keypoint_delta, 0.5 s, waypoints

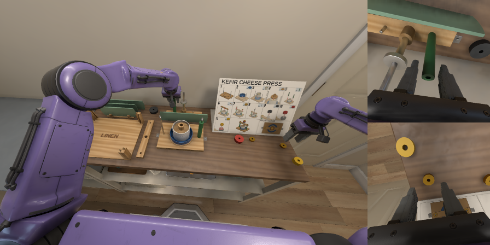R 536 521 321, 0 100 0, -100 0 7, 47. L -60 482 568, 3 91 42, -100 0 8, 40. Base. Camera 603, 0 78 63, 100 0 0

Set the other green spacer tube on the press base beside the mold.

R500500499500500502500500502 L500500500527500497472500502 B500500500
